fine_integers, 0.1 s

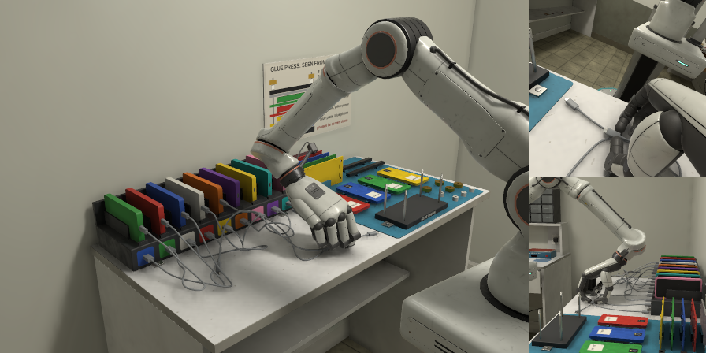R 537 7 -2, -2 -27 -96, -99 -11 5, 0, tips 25 51 154, 26 81 157, 9 61 105, -14 57 93, -30 56 84. Base. Camera -288 748 572, 79 -51 -34, -55 -84 -2
53676,738,-229,21777,-19411,2450,0,2464,5089,15404,2592,8137,15669,923,6141,10505,-1406,5722,9335,-2993,5559,8423,0,0,0

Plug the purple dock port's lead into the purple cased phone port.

53572,669,-408,21766,-19378,2402,0,2464,5689,15204,2692,7437,15369,923,6041,10005,-1406,5717,9012,-2893,5559,8023,2,14,0
